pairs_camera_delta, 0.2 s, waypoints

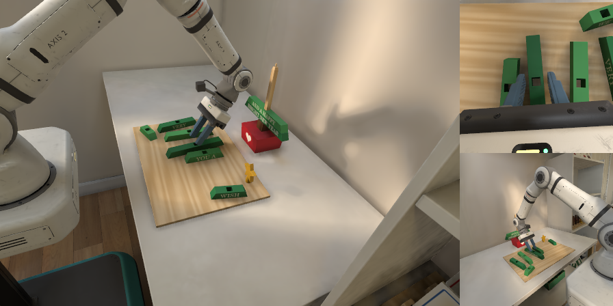R -104 -50 823, -57 78 26, -49 -57 66, 35. Base. Camera 529, 9 -79 -61

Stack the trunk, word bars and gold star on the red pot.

position x=-1 y=+17 z=+12 rotation rx=+0.0 ry=+0.0 rz=+0.1 | base forward=+0 left=+0 turn_left=+0.0
